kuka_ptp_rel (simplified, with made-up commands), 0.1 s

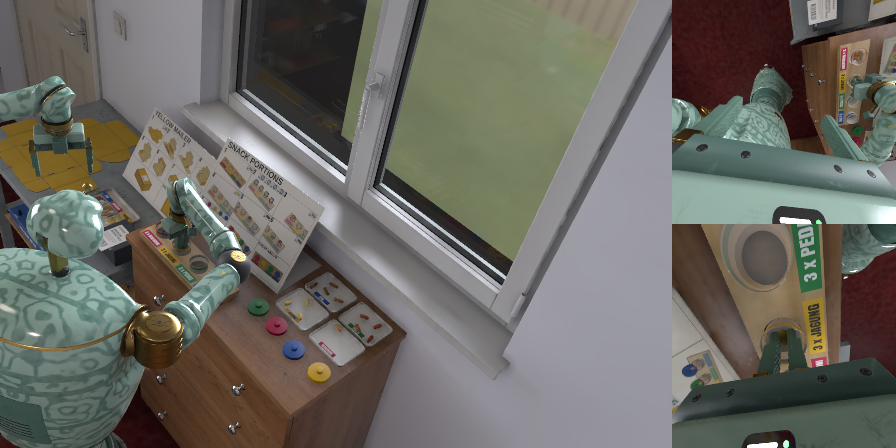R joints 91 12 -77 75 -142 122 137, 540 -41 990, 0 0 -100, -89 47 1, 11. L joints 159 37 -102 96 -92 140 -133, 339 175 1331, 0 0 -100, 61 -79 0, 110. Torso joints 313. Base. Camera -742 -743 2404, 74 15 -65, 32 -93 16

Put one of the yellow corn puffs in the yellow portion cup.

R: PTP_REL {A1 0.00, A2 0.10, A3 0.00, A4 0.13, A5 0.02, A6 0.04, A7 0.02}
R: GRIP(15.1)
